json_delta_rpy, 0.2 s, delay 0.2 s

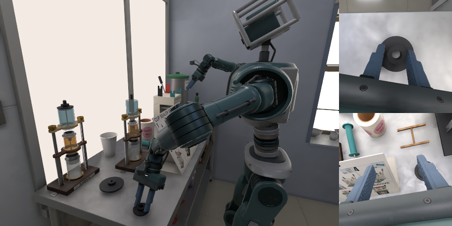R 420 -328 361, 57 0 -82, 1 -100 1, 68. L 395 387 25, 11 41 -90, 97 -25 0, 35. Base. Camera 113 872 508, 34 -91 -26, -94 -35 0

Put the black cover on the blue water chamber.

{"left": {"position": {"x": 0.6, "y": -0.8, "z": 3.5}, "grip": 0.21}}
